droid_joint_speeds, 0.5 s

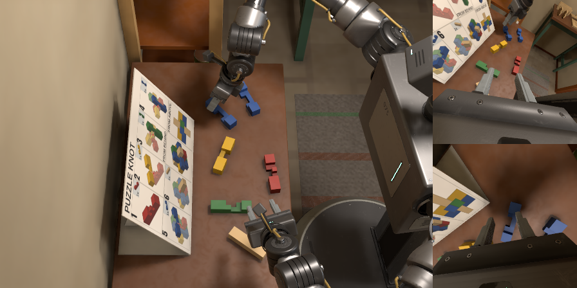R joints 112 48 -123 124 -65 -16 14, 501 -330 891, 33 -4 -94, -50 -86 -14, 46. L joints 74 46 -59 126 -58 9 -87, 446 79 1017, 5 -81 -58, -99 -13 11, 46. Torso joints 677. Base. Camera 657 687 2440, -8 -49 -87, -99 14 1

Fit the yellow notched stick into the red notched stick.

[-0.08, 0.26, 0.04, 0.14, 0.35, -0.17, -0.87, 0.58, 0.06, -0.38, -0.19, -0.51, -0.13, 0.22, -0.37, 0.58, 0.002, 0.000, 0.000, 0.000]
